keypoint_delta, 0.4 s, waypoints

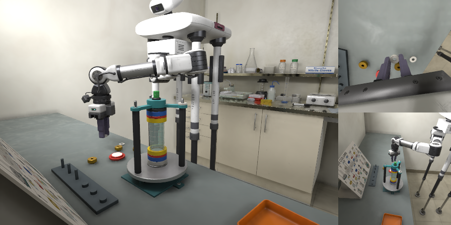R -254 237 733, 0 100 0, 22 0 98, 22. Base. Camera 302, 0 20 98, 100 0 0

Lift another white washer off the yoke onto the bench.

R499552502500500508496500492
